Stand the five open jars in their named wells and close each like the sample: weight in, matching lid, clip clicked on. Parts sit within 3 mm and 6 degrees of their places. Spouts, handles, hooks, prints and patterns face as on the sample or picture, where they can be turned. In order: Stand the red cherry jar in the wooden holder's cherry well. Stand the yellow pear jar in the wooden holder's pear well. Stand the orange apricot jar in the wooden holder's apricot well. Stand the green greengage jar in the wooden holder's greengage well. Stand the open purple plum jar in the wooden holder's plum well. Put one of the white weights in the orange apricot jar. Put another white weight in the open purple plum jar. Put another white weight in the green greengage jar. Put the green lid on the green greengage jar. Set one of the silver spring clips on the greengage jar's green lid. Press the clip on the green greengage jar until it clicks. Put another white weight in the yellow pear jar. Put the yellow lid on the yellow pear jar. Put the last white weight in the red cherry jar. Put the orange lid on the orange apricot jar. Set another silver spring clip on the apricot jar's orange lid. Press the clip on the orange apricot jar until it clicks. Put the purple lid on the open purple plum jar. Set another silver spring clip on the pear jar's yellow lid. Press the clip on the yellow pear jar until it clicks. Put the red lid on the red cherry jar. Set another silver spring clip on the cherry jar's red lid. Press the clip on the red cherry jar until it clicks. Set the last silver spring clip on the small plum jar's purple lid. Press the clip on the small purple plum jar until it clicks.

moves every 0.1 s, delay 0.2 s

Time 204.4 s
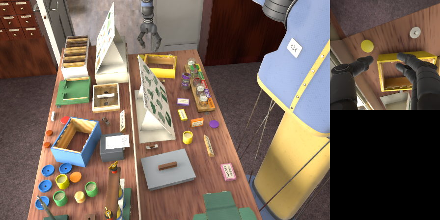C546 R470765659501600498597499474061t500457677i515541678m485541678e551623629

R481529509
R490523505
R496515503
R499508501
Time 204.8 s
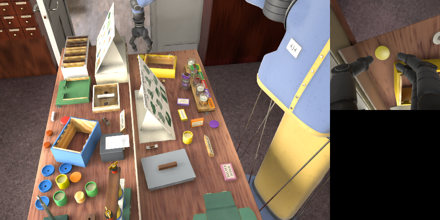C546 R459777664501600499597499475061t500457677i515541678m485541678e533625619

hold
hold
hold
hold
